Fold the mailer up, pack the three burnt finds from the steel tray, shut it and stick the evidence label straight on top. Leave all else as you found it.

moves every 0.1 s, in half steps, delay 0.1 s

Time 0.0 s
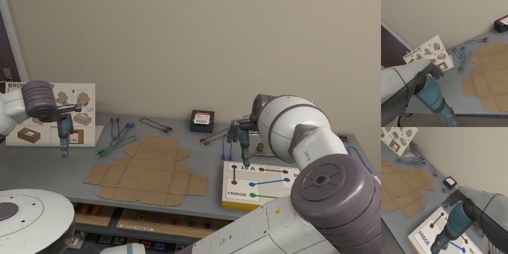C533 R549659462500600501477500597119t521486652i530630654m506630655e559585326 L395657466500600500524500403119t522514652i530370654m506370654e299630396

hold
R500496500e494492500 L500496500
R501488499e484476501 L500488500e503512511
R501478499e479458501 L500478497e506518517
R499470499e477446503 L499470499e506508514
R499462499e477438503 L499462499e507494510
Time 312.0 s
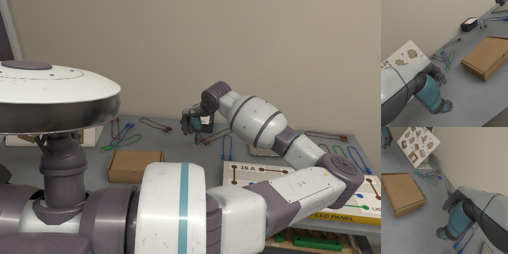C533 R509670501500600500450500587057t522519654i530596654m506596655e600637397 L387681482500600500474500403056t522480653i530404655m506404654e290629385

R501500499
L500500500
hold
hold
hold
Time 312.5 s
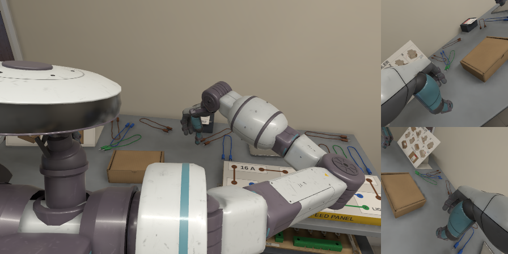C533 R509670501500600500450500587057t522519654i530596654m506596655e600637397 L388681482500600500474500403056t522480653i530404655m506404654e290629385

Rt500499500i500502501m500499500
Rt499492501i498510502m500487494
Rt500481501i496519502m501469475
Rt500473499i493527498m502462452
Rt501478498i494518497m502476454
Rt500485497i496512497m501490471
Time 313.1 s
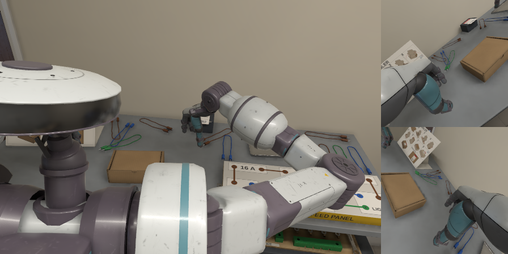C533 R509670501500600500450500587073t521496654i524622655m507558616e600637397 L388680482500600500474500403056t522480653i530404655m506404654e290629385

Rm501499487
Rm500499493
Rm500500495
Rt500503501
R470506513499500501500t500509501i500497501
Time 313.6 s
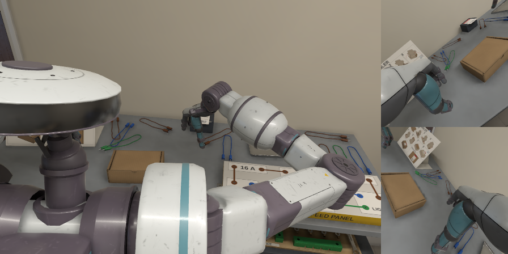C533 R509670500500600500450500587085t521487652i521629653m508554593e600637397 L388680482500600500474500403056t522480653i530404655m506404654e290629385

R424514531497500506500t500512501i500494502e453518558
R390522545497498506500t500512501i500491502e429524579
R380522550497498506500t500510500i500489501e421526582
R380518550497498506500t500510500i500489500e415524579
R384522545497498506500t500511500i500491500e412524574
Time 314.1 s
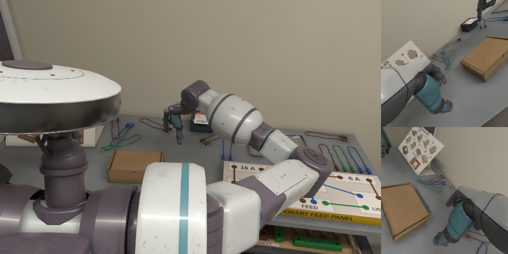C533 R486675510496600497449501586062t521503653i521616655m508554593e587641412 L388681482500600500474500403056t522480653i530404655m506404654e290629385

R385518547499498507500t500511500i500491500e410520568
R385520547499500507500t500511500i500490500e407520562
R384522548497500506500t500510500i500490500e402518558
R383520550499498507500t500502500i500491500e400514555
R383520550499498507500t500501500i500496500e397512550
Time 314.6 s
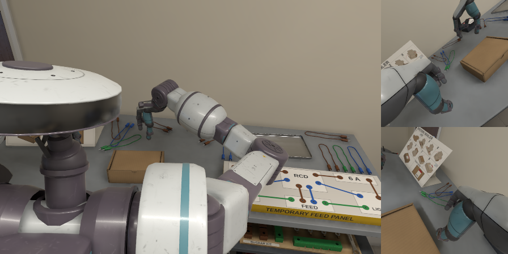C533 R451681524489599492447501585037t521519653i521600655m508554593e557647433 L388680482500600500474500403056t522480653i530404655m506404654e290629385

R385522547499498507500t500502500i500496500e394510544
R393526540500500506500i500496500e400510535
R402536533501500504500i500495499e410512526
R417546524500500503500t500509498i501488498m500500497e422516518
R429552517t500501500i500498500m501500500
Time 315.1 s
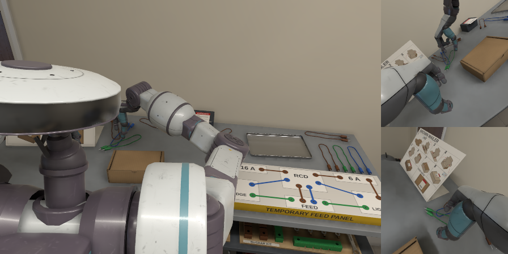C533 R425688533486598490446501584032t521521653i522594654m508554593e535649441 L388681482500600500474500403056t522480653i530404655m506404654e290629385

R435560511i500503500m500500501
R436558510i499505501
R453544507
R480522503
hold
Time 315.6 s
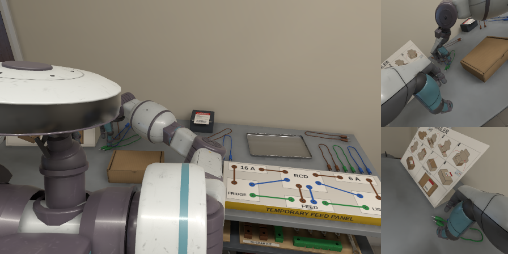C533 R410701536486598490446501584032t521522653i521594655m508554593e517654443 L388681482500600500474500403056t522480653i530404655m506404654e290629385

hold
hold
hold
R499500501
R497500503
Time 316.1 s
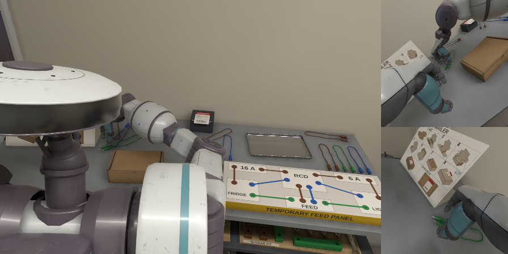C533 R410701536485598490447500585032t521522653i521594655m508554593e517655443 L388680482500600500474500403056t522480653i530404655m506404654e290629385

R499500504
hold
R500500500
hold
R500504500t500503500i500497500
R499520501t500504499i500496499
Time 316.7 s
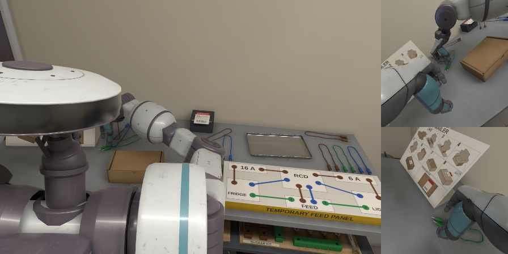C533 R410701537485598490447500585032t521522653i521594655m508554593e517654443 L388680482500600500474500403056t522480653i530404655m506404654e290629385

R496536501t500509499i501492499m500500498
R496540501t500502500i500498500m500500501
R497536503t500504500i500495500m500500499
R499530501503500500500t500497500i500502500m500500501e497506497
R499522499t500497500
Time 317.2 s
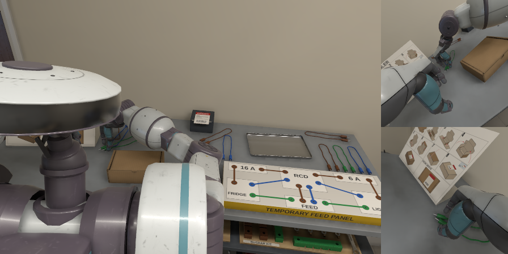C533 R409711537485598491447500585022t522529653i522588654m508554592e515658442 L388681482500600500474500403056t522480653i530404655m506404654e290629385

R500510500
R500506500
R500504500
hold
Rt500501500i500499500
Rt500504500i500496500
hold
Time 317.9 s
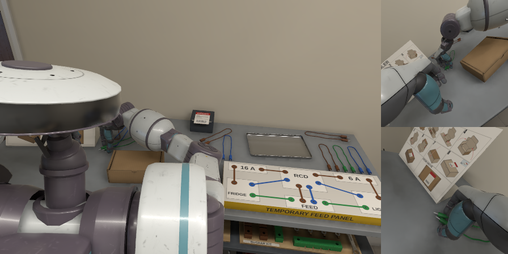C533 R409712537486599491447500585025t522527653i522589654m508554593e515658442 L388680482500600500474500403056t522480653i530404655m506404654e290629385

Ri500496500
Rt500504500i500496500
hold
Rt500504500i501496500
Rt500504500
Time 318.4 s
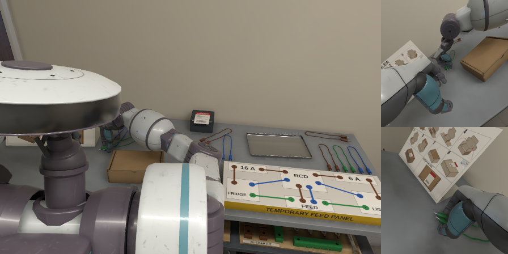C533 R409712537486599491447500585019t522530653i523584654m508554593e515658442 L388680482500600500474500403056t522480653i530404655m506404654e290629385

Rt499504500i500496500
Rt500505500i500497500
Rt500505500i500496500
Rt500505500i501496500
Rt499505500i500496500
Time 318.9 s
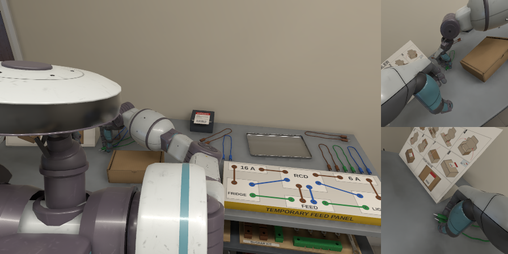C533 R409712537486599491447500585013t522533654i523579655m508554593e515658442 L388680482500600500474500403056t522480653i530404655m506404654e290629385

Rt499506499i500496500
Rt500504499i500498499m500500499
Rt500505499i500497499m500500496
Rt501507499i501495499
Rm500500496
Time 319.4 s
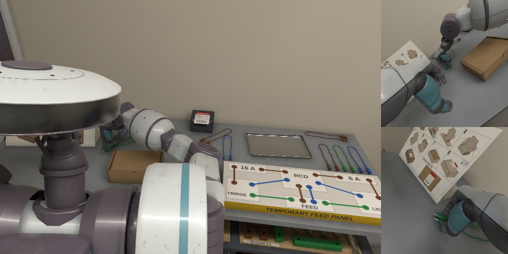C533 R409712537486599491447500585011t521535654i523578655m508554590e515658442 L388680482500600500474500403056t522480653i530404655m506404654e290629385

Rm500500496
Rm500500496
Rm500500496
hold
hold
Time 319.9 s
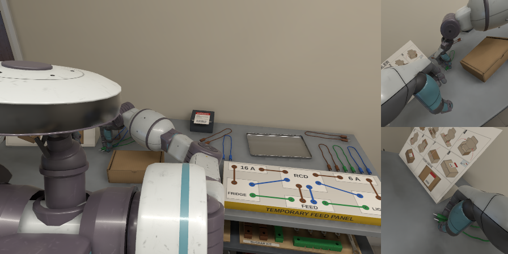C533 R409712537485599491447500585010t522536654i524577655m509554583e515658442 L388680482500600500474500403056t522480653i530404655m506404654e290629385

hold
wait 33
R499502496500496500500
R496500490500492500500
R494498486500490500500t501505499
R494500483499488501500
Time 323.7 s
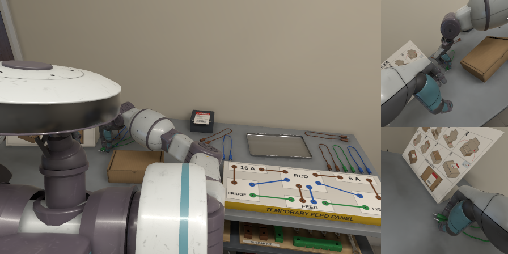C533 R409711536486599491444500583009t522537654i524578655m509554583e515658442 L388680482500600500474500403056t522480653i530404655m506404654e290629385

R496502482499486501500
R496504484500486500500
R494504483500486500500
R494504483499486499500
R496504482499488499500
